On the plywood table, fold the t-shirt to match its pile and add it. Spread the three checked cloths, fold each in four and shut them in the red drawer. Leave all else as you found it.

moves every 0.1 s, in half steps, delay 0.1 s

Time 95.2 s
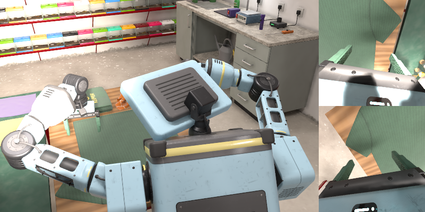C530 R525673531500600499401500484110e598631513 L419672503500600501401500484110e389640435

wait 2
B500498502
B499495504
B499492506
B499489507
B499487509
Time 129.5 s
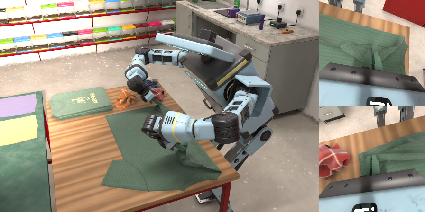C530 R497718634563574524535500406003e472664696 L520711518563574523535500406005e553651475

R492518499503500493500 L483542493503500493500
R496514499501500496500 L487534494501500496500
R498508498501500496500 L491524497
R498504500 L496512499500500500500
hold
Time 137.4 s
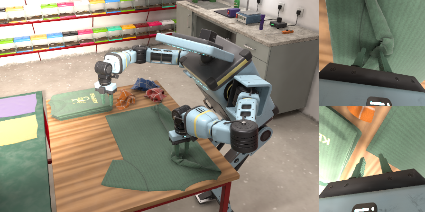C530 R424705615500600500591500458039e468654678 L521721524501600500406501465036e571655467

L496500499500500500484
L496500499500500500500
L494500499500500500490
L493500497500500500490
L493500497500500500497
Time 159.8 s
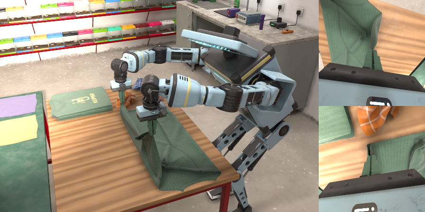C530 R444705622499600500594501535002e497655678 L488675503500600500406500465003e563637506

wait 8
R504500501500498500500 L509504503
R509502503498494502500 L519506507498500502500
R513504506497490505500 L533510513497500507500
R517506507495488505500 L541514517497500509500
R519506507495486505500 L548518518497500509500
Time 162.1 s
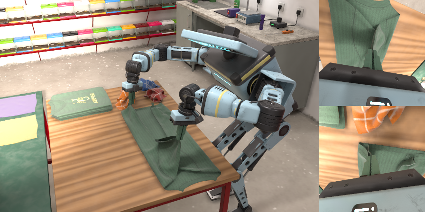C530 R457712627488598485576519562002e501661703 L519692514478597492409477467003e598644481

R515514506489488510500 L536534512494500513500
R513514506490486512500 L535536512494500513500
R513516504490486512500 L533540513496500513500
R513518504491486510500 L533542513496500513500
R511518506491486510500 L533544513496500513500
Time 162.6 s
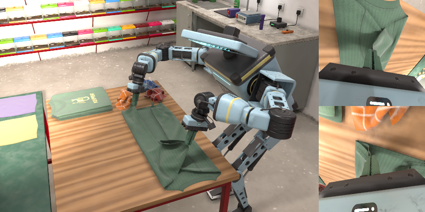C530 R460716628480595474565532569002e505664712 L528703517466593487412464468003e607650477

R511518506490488512500 L530544511496500513500
R511518504490488512500 L528546512496500513500e526518496
R511518504491488510500 L526546510496500513500
R509518505491488510500e514504524 L524542508496500511500
R507514503493490507500 L519534507495500509500
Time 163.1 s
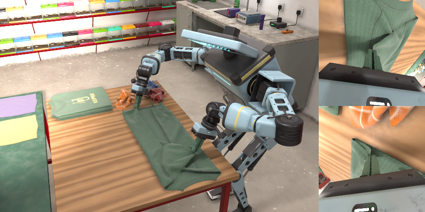C530 R463721630475590464554544572002e509667720 L535715520455588484418453469003e614656476

R504508501495494507500 L511524504497500507500
L507512503
L502504502
R500500500 L500500500
hold
hold
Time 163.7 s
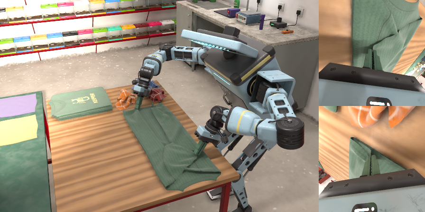C530 R464722630473588461550547572002e510668721 L537718521453586482419450470003e615658475

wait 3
R500500502500500500510 L502500500500500500507
R503500504500500500524 L504500501500500500522
R508496509502500498500 L509496505502500498500
R513490516505502495507 L517490505503500493513
R522468525512506490500 L527474504506500485500
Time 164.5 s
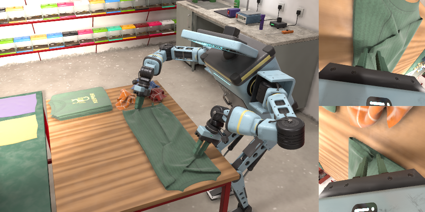C530 R465722631474589462551546573026e510668722 L538718521454587483419451470025e616658475

R533448529517508483500 L535458500508500476500
R537442526519514481500 L527450493508500474500
R539448518517520483500 L512452488508500476504
R542452511515524483500 L501454484508500476500
R544456507515524483503 L495452481508500476500e483470505
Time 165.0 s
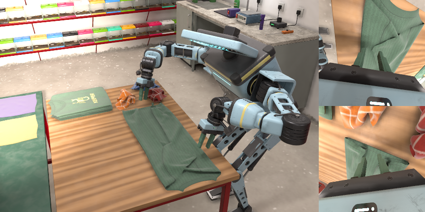C530 R474709637484596479566527570032e509660721 L545706520473596490410471467035e618652476

R545458501515524483500 L486450476509500478500
R548460496516524485504 L477452471509500478504
R547464492516522485500e485470468 L468454469509500478500
R545470488514520486500 L464458467507500481500
R536480488512516488500 L467468471506500485500
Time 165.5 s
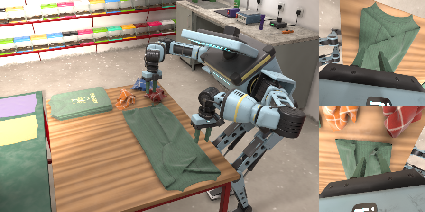C530 R486698637494600493581509558036e506654715 L540694514491600497407491466039e611646477

R527488489509510492500 L474478478502500489500
R513494494503506495500 L486488488
L495496497
R502500500 L500500500500500500500
hold
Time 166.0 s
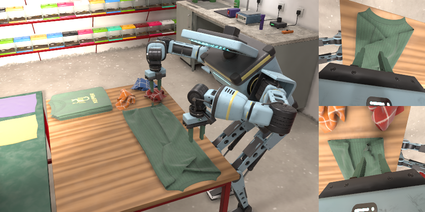C530 R491695635500600500586500550036e504651710 L534689509500600500406500466039e605644479

hold
R498500500500504500500
R494502501500510500500
R492506501500518500500
R490510502500524500497
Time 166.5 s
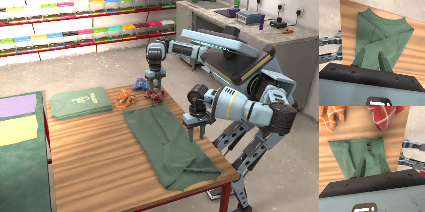C530 R491695635500600500589500546036e504652710 L534689509500600500406500466039e605644479

R490516502500526500500
R490522502500528500500
R490528502500530500500
R492532501500530500500
R494536501498530500500e500510502
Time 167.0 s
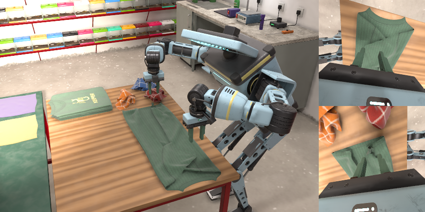C530 R488701635500600500598500521033e504655710 L534689509500600500406500466039e605644479

R496538501498528500497e501508504 Le500498500
R496538501500528500500
R496540501500528500500
R498548500500520500500
R500546500500510500500
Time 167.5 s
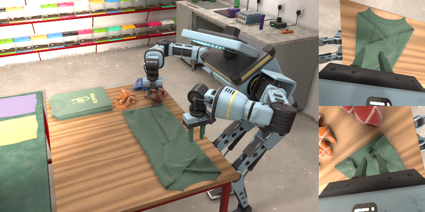C530 R487712635500600500600500495030e504659711 L534689509500600500406500466039e605644479

R500538500
R500528500
R500516500
hold
hold
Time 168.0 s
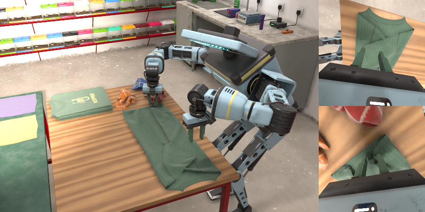C530 R487720635500600500600500492030e504662711 L534689509500600500406500466039e605644479

hold
R500498500500500500490
hold
hold
hold
R500500500500500500490
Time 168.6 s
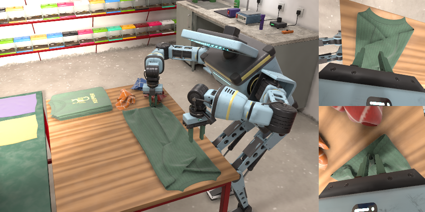C530 R487720635500600500600500492020e504662711 L534689509500600500406500466039e605644479

hold
hold
hold
R500500500500500500495
R500500500500500500495
hold
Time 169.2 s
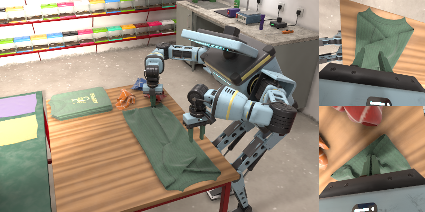C530 R487720635500600500600500492003e504662711 L534689509500600500406500466039e605644479

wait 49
R503490504500502500500
R505478507500504500500
R508464511500504500500
R511456514500506500500
R511454516500506500500e509472519
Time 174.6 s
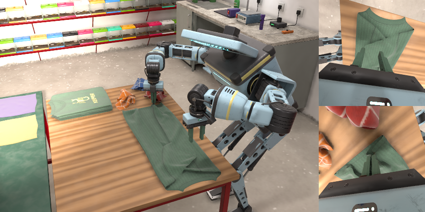C530 R489713638500600500599500489003e505659713 L534689509500600500406500466039e605644479

R511454518500506500500e509476515
R513454516500506500500e509482517
R513456516e509484515
R511462514500504500500e509484515
R508472511
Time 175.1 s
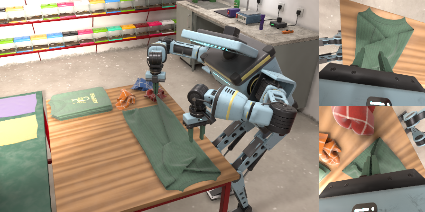C530 R492701642500600500599500484003e508653717 L534689509500600500406500466039e605644479

R503486506
hold
hold
hold
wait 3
R493504497499502496500
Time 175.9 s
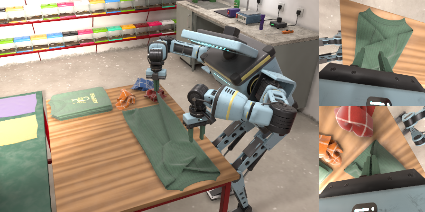C530 R493699643500600500599500484003e508653718 L534689509500600500406500466039e605644479

R485510494499504492500
R476520490498504488500
R471526487498506486500
R469530485495508485500
R469532485495508483500
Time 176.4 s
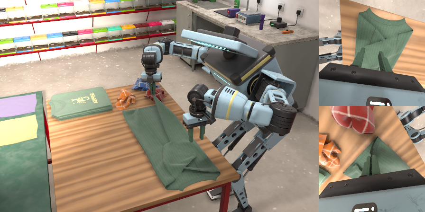C530 R486704640511599497597488479003e506656714 L534689509500600500406500466039e605644479

R473534486497506482500
R476536488497506480500
R476538490497506480500
R476540492497506480500
R480540491497504482500e492516477
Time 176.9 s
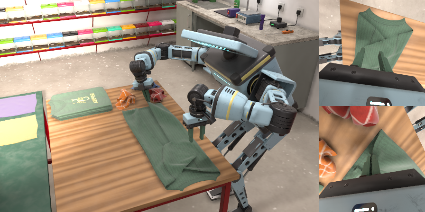C530 R479715637529595493592470474003e502662707 L534689509500600500406500466039e605644479

R483538493495504483500
R487532494496504487500
R491524497498504490500
R496512499
hold
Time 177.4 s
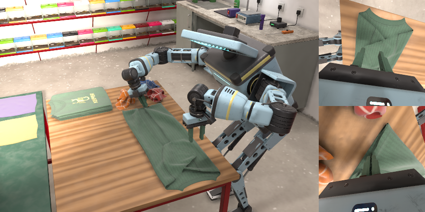C530 R476722636539591490587459472003e501666703 L534689509500600500406500466039e605644479

hold
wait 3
R498498500500500500506
R494498499500500500520
R490496500
R486490500501500504512
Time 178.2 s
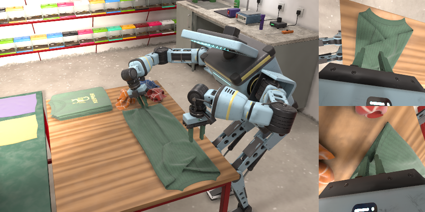C530 R475722636539591490587460472023e501666702 L534689509500600500406500466039e605644479

R480472501505500515500
R476452502506500523500
R484442501506496523500
R493444497506494521504
R504446489503492520500e500464500
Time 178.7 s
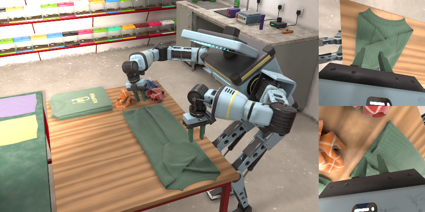C530 R471710636522597495593477473033e501659703 L534689509500600500406500466039e605644479

R510448484503492518500
R518448477503492516500
R523448470503490516500
R531452466503492516500
R535456466503492516503
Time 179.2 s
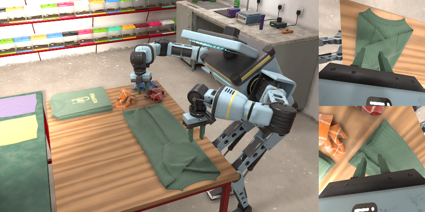C530 R476696629507600498598493480033e501651701 L534689509500600500406500466039e605644479

R532466472502494512500
R523476480501496508500
R512488488
hold
hold
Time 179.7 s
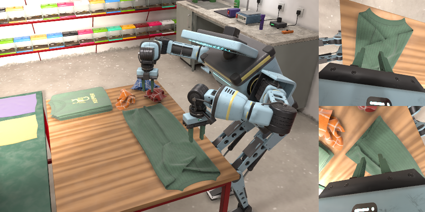C530 R481690624500600500599500483036e500648698 L534689509500600500406500466039e605644479

hold
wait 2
R500496500e500500500 L500496500e500504498
R500484500e497508496 L500484500e495514497
R500470500e497510492 L498470500e491512497
R500458502e498504490 L500456500e490506500
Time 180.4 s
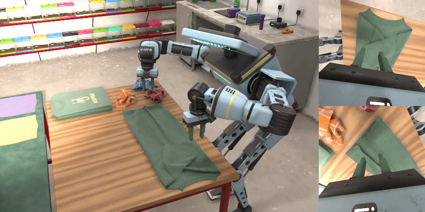C530 R481686624500600500599500483036e500649697 L534685509500600500406500466039e603646479

R500446500500500502500e500494488 L500446500e490498502
R500450500e502486489 L500452500500498502500e492492503
R500454500e502480489 L500456500e494484503
R500462500e503482491 L500462500498500500500e493482505
R500462500e503480491 L500460500e491482508
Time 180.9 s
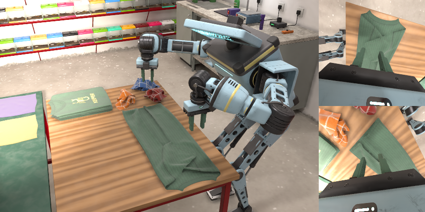C530 R481673624499600500599501484036e500645694 L535672509499600499406499465039e601643479

R498460500e505476493 L498458500e493480505
R500464500e505478493 L500464500e495480507
R502464500e507480491 L500464500e495482507
R500468500e509482490 L500468500e495484509
R498482500e509490492 L500482500502500498500e495494509
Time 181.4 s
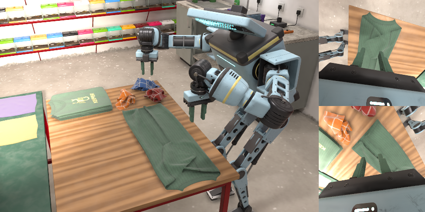C530 R481663624499600500599501484036e502639691 L534662509499600499406499465039e600638481

R500498500500500498500e505502495 L500498500e493508507
R500504500 Le494512503
L500500500
hold
hold
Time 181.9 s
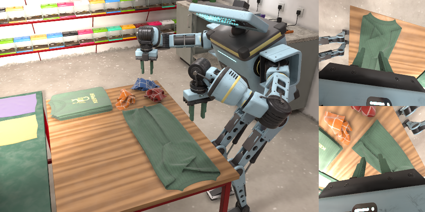C530 R481663624500600500599500484036e502640691 L534662509500600500406500465039e599639482

R500500500 B501500498
B509501489
B522501472
B536501455
B546502443
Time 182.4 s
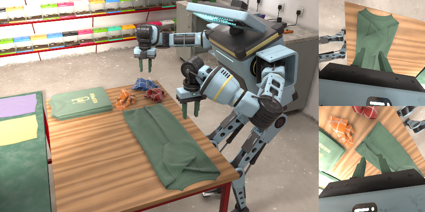C530 R474662632499600500597500476036e500640697 L519661513499600500404499473039e580639481

B551502437
B549501438
B543501446
B532501459
B518501476
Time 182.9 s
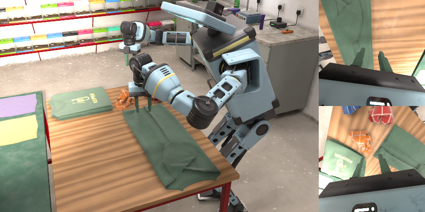C530 R454663654500600499590500456036e495640712 L473662529500600500400500493039e528639485

hold
L508496499
hold
hold
hold
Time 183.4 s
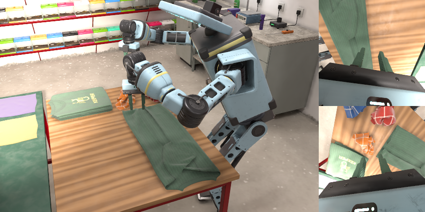C530 R455663656500600500589500455036e495640713 L472661530500600500400500495039e526639486

hold
hold
hold
hold
R509506494500504500500e503494506 L498504514500504500500e494492503
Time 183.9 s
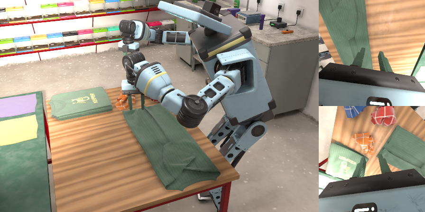C530 R455663656500600500589500455036e495640713 L471661530500600500400500495039e525639486

R522514486500508500500e504488512 L497506531500510500500e489484508
R537522480500512500500e507482515 L496510549500518500500e480478513
R548528474500516500500e507480517 L493516566500522500500e473474523
R554532469500518500500e506478513 L490520575500526500500e468472528
R555534466500520500500e506476509 L491522579500528500500e465472532
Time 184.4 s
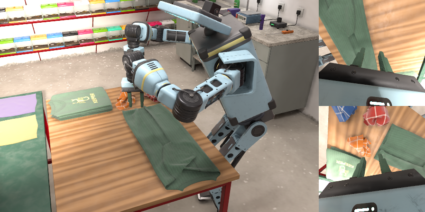C530 R465669650499600500583501444036e496635717 L470665544500600500401500512039e519633490

R554536471500520498500e503482506 L491526579500528500500e464478537
R550536473498520498500e500498500 L490526577502526500500e462492541
R547538476498520500500 L490528577502526500500
R543536477500520500500 L488528575500528500500
R539536481500520498500 L486530573500528500500
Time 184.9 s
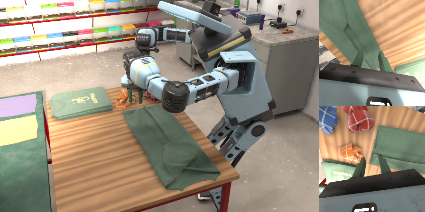C530 R477678643499600500572500431036e497634717 L468672564500600500406500534039e511631500

R532536487500520498500 L486532573502528500500
R527536491500520500500 L486532573502526502500
R524536496498520500500 L486534571500526502500
R518538499498516500500 L485534569498528500500e471508560
R515538504498512498500 L485536569498526498500
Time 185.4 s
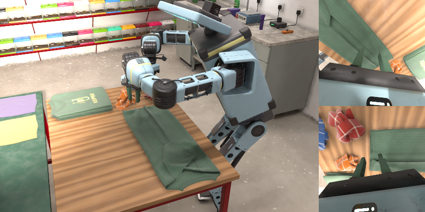C530 R486689640500600500557500418036e497641716 L463682585500600499420501560039e500636518

R513538504498510498500 L485538569500526498500
R513538504498510498500 L485542565500526500500
R512538502498512498500 L483544566498526500500
R511536502498512498500 L483544566498524498500
R511536502498510498500 L485546565498524498500
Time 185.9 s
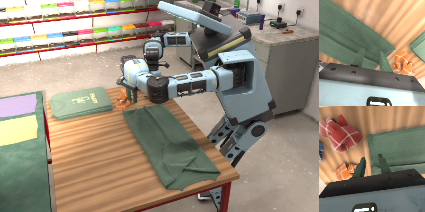C530 R489699641502600498548497412036e499647719 L459693604502600497436503577039e495641537

R511538502498510498500e508512509 L484548563498526500500
R509540503498510500500e508512509 L482550562500526500500
R504538501496510501500e510520509 L482552560500524500500
R504536501498510498500 L483550558498524500500
R504532501498510498500 L485546553498522500500
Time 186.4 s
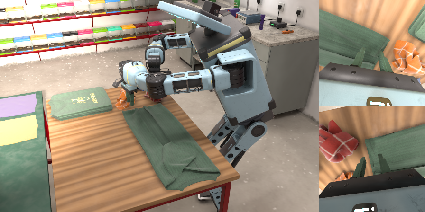C530 R491710642502600496539495408036e501652720 L455707620502600495457506590039e495647558

R502526500498508500500 L487536541500518500500
R500518500498506500500 L490524526500512500500
R500508498 L496514513
hold
hold
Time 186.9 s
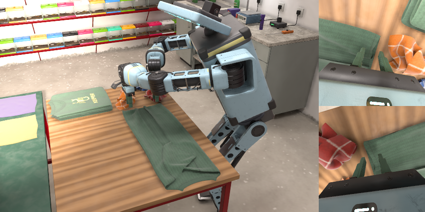C530 R492714641502600494535494406036e502655721 L453713627502600494465506594039e497650568

hold
R498516500 L498514500
R496532501 L496528499
R496538501 L498536498
R496536501 L498536500e506510511
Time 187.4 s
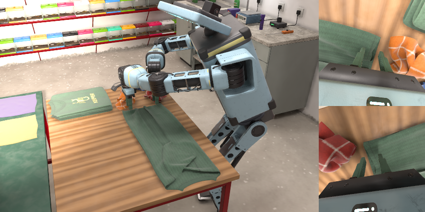C530 R491719642502600494535494406036e503657721 L452718627502600494465506594039e497652569

R498538500 L500536500
R500534500 L500534500
R500522500 L500524500
hold
R500508500
